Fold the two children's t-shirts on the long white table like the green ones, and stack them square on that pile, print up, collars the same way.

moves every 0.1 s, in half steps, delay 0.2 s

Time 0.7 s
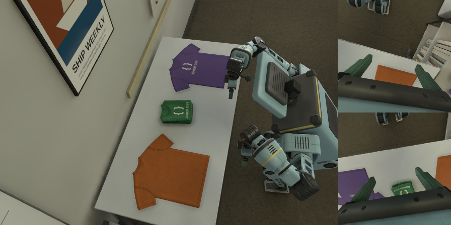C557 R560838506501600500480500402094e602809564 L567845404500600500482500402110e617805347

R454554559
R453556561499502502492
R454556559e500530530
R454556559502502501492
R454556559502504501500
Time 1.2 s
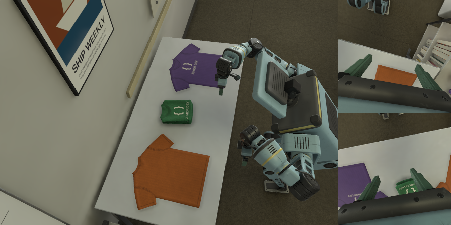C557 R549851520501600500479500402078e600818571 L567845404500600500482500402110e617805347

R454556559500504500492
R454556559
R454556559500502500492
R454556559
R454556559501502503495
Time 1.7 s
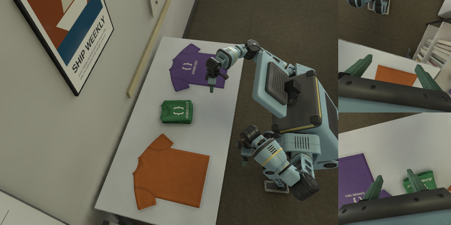C557 R537866536501600500477500403055e599826576 L567845404500600500482500402110e617805347

R459550555
R464544549500502500497
R471534537
R479526525
R488514514
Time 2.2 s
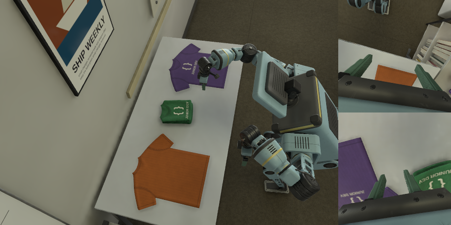C557 R525880550501600500475500403046e597835577 L567845404500600500482500402110e617805347

hold
hold
R500500500
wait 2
L499500497
L499500493502498501500
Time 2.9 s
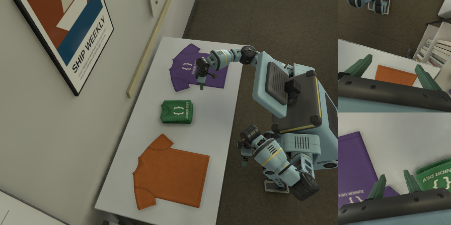C557 R523883553501600500475500403046e595837576 L567845404500600500482500402110e617805347

L499502488504494502500
L498504483504492500500
L496504478504490500500e515514485
L496506473506488501500e519518481
L497508469509486500500e520526476
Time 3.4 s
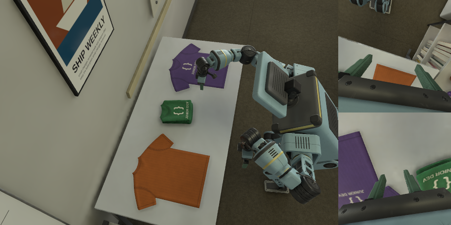C557 R523883553501600500475500403046e595837576 L566845401500600503486503401110e618807345

L496512466512484499500e520534472
L496518466513484500500e519540469
L496522466513482500500e516546470
R500500500 L495526468514482499500e515550472
L495530472515484497500e513556473
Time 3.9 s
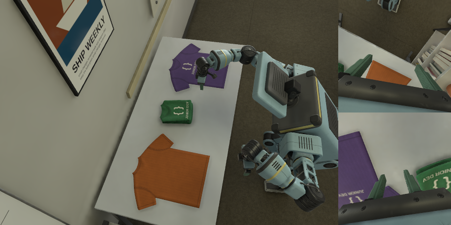C557 R523883553500600500475500403046e595837576 L565849391498599514503514401110e624818337

L494534477518486496500e507562474
L492538482518486496500e502568476
L490542493519488494500e494570481
L487546502517490493500e487570486
L485548515517494493500e474574493
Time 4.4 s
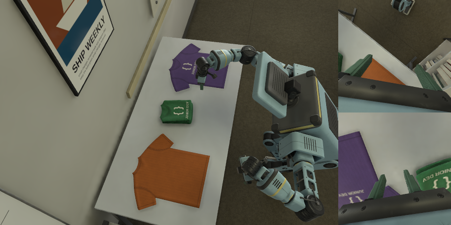C557 R523883553500600500475500403046e595837576 L564858386498596529516529405110e626832331

L484548525517498493500e468574496
L484546537516500491500e461572504
L482542550514504491500e450566512
L483538561511506492500e444558520
L484532571510510494500e437550528
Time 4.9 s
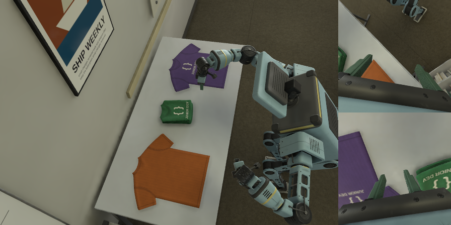C557 R523883553501600500475500403046e595837576 L560871392503590544522542412110e619851330

L486528577507512495500e435542533
L488522582502514496500e432530538
L493518585499516497500e427518547
L498514588496518498500e427510551
L501510587493518501500e431498551
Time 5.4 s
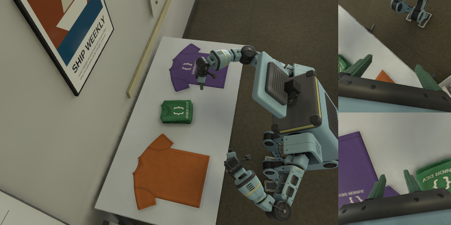C557 R523883553501600500475500403046e595837576 L555879415514587548513546412110e597865340

L503506583491518504500e434488555
L506504578487518507500e437480557
L508504573485516508500e442472557
L510502565485516508500e449466557
L512502559484514509500e456462556
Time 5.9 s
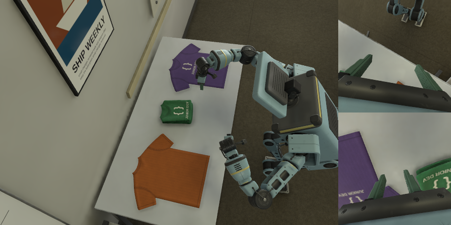C557 R523883553501600500475500403046e595837576 L556881437518592535496536407110e578861355

L511502551483512511500e463458551
L510504544482512513500e469456549
L508504536482510513500e474456547
L506502531484508512500e480458546
L505502525484506512500e484458542
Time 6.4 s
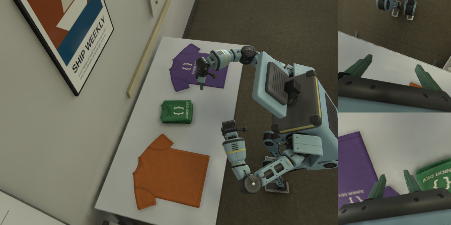C557 R523883553501600500475500403046e595837576 L558882450513597519483521404110e570852367

L503502520485506510500e489460533
L503502515488506509500e492470527
L501500510490504510500e494476524
L501500507491502509500e497478519
L499500506493502505500
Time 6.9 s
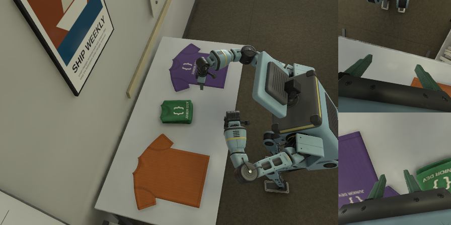C557 R523883553501600500475500403046e595837576 L559883456504600504476505403110e565842377

L500500504
L502502501499500502500
hold
L500500500
hold
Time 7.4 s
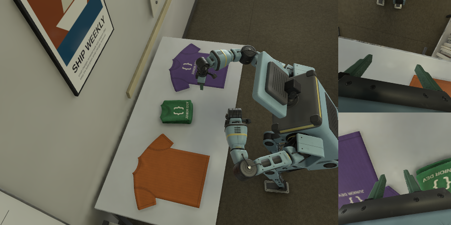C557 R523883553501600500475500403046e595837576 L559883457500600500475500403110e565838381

hold
L505502512500500500496
L513504525500500500488
L525508543e491488538
Re503492499 L532510558500500500490
L536510567
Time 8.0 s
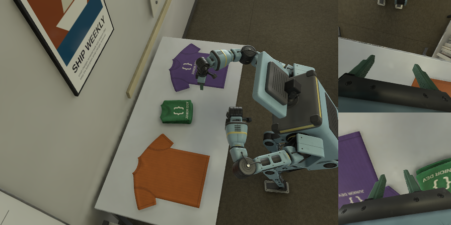C557 R523883553501600500475500403046e595837576 L562884462500600500475500403098e563837386

L539510571501500498490
L540514574
L540512574500500500490
L541512575
L541512575500500500490
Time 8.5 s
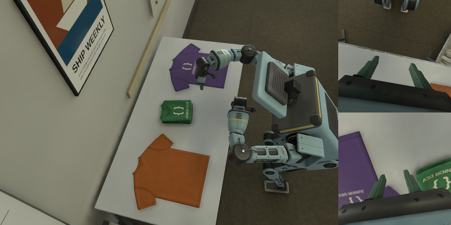C557 R523883553501600500475500403046e596836576 L572887482500600500475500403068e560836406

L540512574
L538512573503500499492
L538512568e513500573
L535510562500502500496e518496567
L526506548
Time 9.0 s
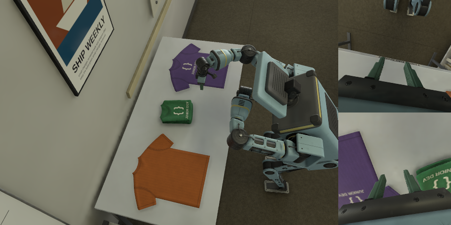C557 R523883553501600500475500403046e596836576 L581890500500600500475500403050e561837424

L518506535
hold
L503502504
hold
hold
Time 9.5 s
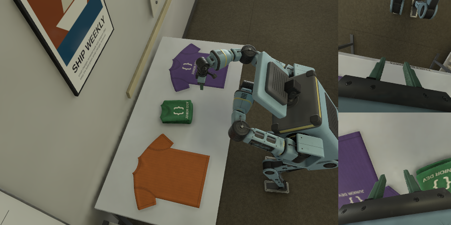C557 R523883553501600500475500403046e596836576 L586891510500600500474500403046e564837436

hold
B501502500
B503505500
B505509500
B507512500
B509516500
B511519500
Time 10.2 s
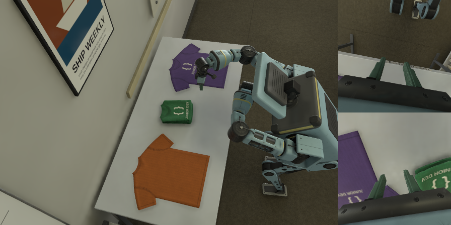C557 R522883551501600500475500403046e594836574 L585891508500600500474500403046e562837434

B513522500
B515525500
B516528500
B517530500
B519532500
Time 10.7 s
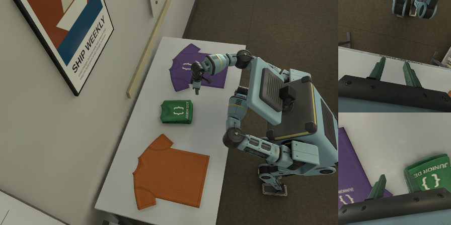C557 R514883542501600500475500403046e586836565 L576891499500600500474500403046e554837425

B520534500
B521536501
B521538501
B522538500
B522538500
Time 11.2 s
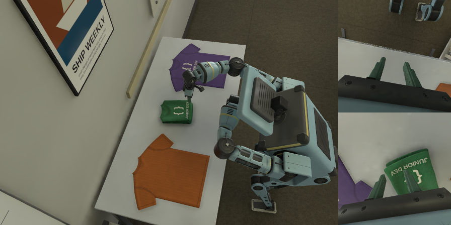C557 R500883526501600500475500403046e572836549 L563891483500600500474500403046e540837409

B522539500
B522539500
B522538500
B522537500
B521536500
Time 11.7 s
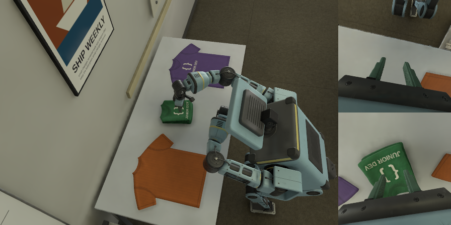C557 R482883505501600500475500403046e553836527 L545891463500600500474500403046e522837387

B520535500
B519533500
B518531500
B517529501
B515526501
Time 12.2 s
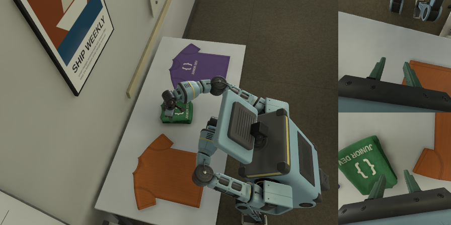C557 R469883490501600500475500403046e542836514 L532891447500600500474500403046e510837374

B514523500
B512520500
B510517500
B507514500
B506510500
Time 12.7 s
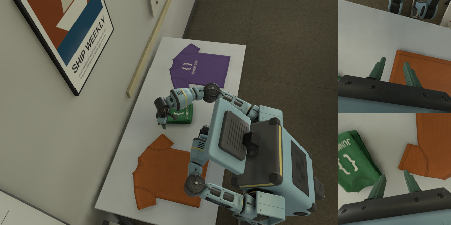C557 R458883478501600500475500403046e531836502 L521891435500600500474500403046e499837362

B504506500
B502503500
hold
hold
hold
